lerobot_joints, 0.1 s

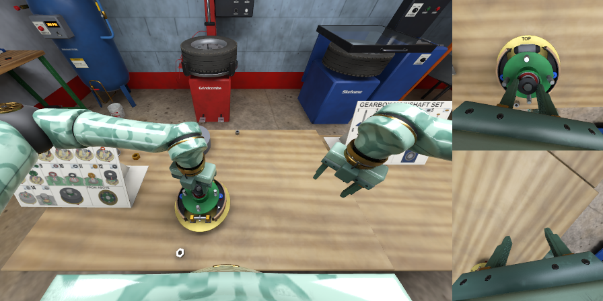R joints 96 74 -98 133 -126 102 74, 337 -302 188, -1 0 -100, -72 -69 0, 68. L joints 89 30 -99 122 -132 100 47, 346 86 145, -1 1 -100, -28 -96 -1, 37. Torso joints 370. Base. Head 0 50. Camera 132 0 583, 64 0 -77, 0 -100 0
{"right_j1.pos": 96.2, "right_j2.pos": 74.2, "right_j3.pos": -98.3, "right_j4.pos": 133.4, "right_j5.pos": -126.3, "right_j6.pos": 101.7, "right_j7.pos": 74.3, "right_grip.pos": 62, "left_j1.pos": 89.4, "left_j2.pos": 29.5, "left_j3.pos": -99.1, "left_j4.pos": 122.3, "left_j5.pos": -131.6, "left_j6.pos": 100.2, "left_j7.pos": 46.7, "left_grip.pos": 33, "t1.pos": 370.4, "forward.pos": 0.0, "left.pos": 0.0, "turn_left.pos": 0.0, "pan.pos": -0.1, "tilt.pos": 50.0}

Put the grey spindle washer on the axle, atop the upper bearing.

{"right_j1.pos": 96.2, "right_j2.pos": 74.2, "right_j3.pos": -98.3, "right_j4.pos": 133.4, "right_j5.pos": -126.3, "right_j6.pos": 101.7, "right_j7.pos": 74.3, "right_grip.pos": 62, "left_j1.pos": 88.3, "left_j2.pos": 29.4, "left_j3.pos": -99.9, "left_j4.pos": 121.9, "left_j5.pos": -132.7, "left_j6.pos": 99.3, "left_j7.pos": 47.1, "left_grip.pos": 24, "t1.pos": 370.4, "forward.pos": -0.1, "left.pos": -0.1, "turn_left.pos": 0.0, "pan.pos": -0.1, "tilt.pos": 50.0}
